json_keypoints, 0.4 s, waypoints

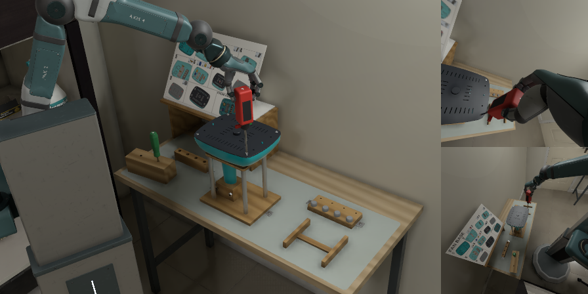R -64 -548 481, -5 2 -100, -18 -98 -1, 37, tips 17 22 125, 21 73 126, 4 75 126. Base. Camera -1278 78 1194, 77 -34 -54, -45 -89 -7
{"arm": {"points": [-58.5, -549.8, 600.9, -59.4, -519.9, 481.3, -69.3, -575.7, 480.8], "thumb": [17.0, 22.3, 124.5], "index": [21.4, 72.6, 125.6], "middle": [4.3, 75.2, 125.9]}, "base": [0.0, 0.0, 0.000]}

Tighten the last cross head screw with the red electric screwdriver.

{"arm": {"points": [-58.4, -549.7, 593.8, -60.4, -527.1, 474.2, -67.7, -568.1, 473.8], "thumb": [19.0, 55.2, 113.3], "index": [20.0, 51.5, 119.3], "middle": [4.6, 64.4, 123.0]}}
